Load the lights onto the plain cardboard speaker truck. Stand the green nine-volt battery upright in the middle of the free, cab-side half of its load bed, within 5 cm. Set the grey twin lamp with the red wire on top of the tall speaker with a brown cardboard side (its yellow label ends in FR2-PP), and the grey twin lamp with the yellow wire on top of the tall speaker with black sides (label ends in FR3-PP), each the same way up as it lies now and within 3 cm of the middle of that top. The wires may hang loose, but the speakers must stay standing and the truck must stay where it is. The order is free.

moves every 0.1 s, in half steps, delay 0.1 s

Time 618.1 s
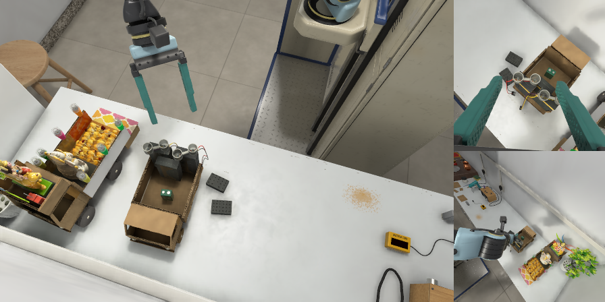C566 R474632330521580443408497462071e525547418

R498482508
hold
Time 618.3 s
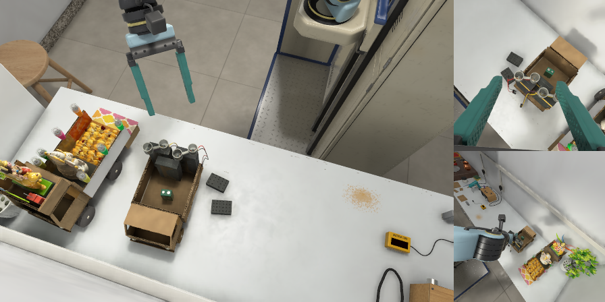C566 R474631331521580443408497462071e526547419

hold
R502498500
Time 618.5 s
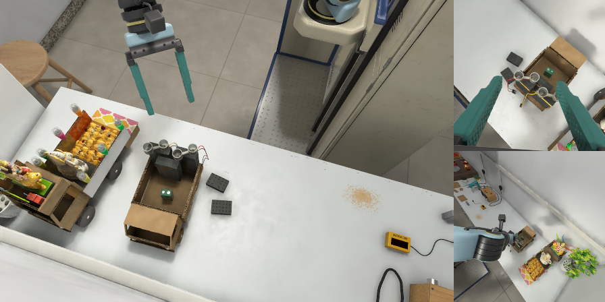C566 R474631331521580443408497461071e526547419

hold
hold
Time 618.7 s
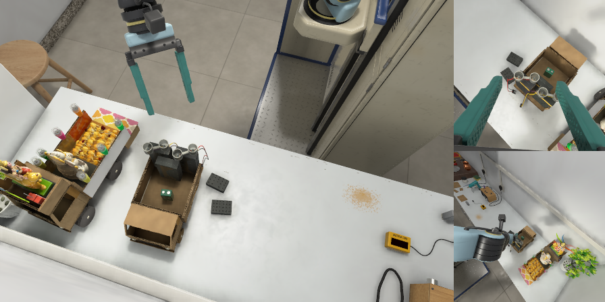C566 R474631331521580443408497461071e526547419

hold
R500498502
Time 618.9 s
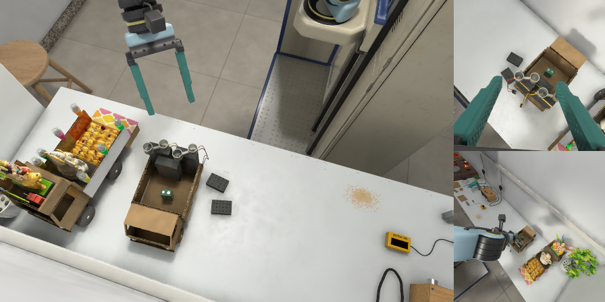C566 R474631331521580443408497461071e526547419

hold
hold
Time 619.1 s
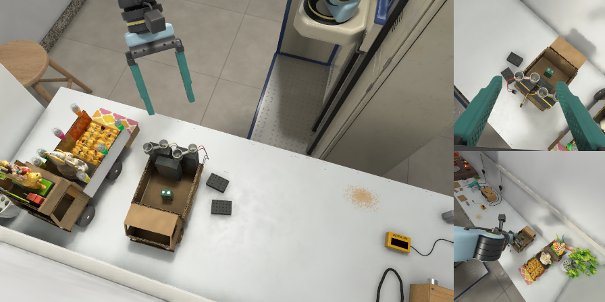C566 R474631331521580443408497461071e526547419

hold
hold
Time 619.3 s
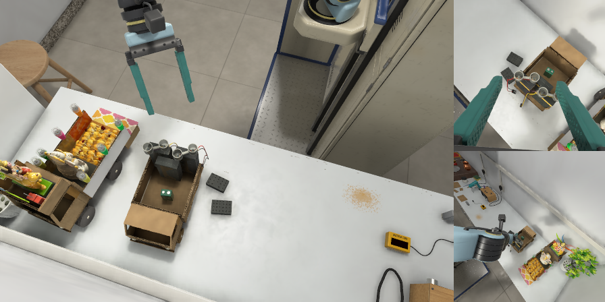C566 R474631331521580443408497461071e526547419

hold
hold
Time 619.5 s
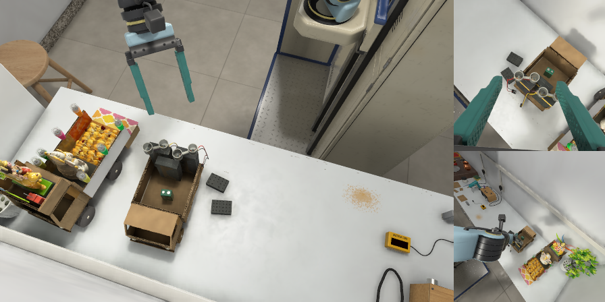C566 R474631331521580443408497461071e526547419

hold
hold
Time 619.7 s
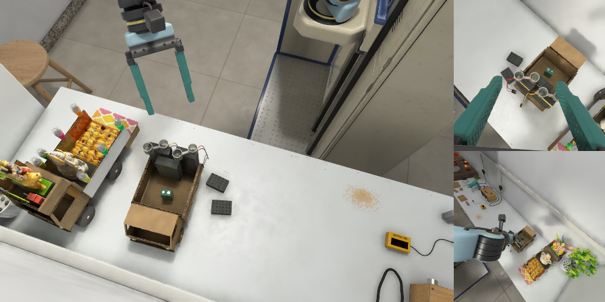C566 R474631331521580443408497461071e526547419

hold
hold
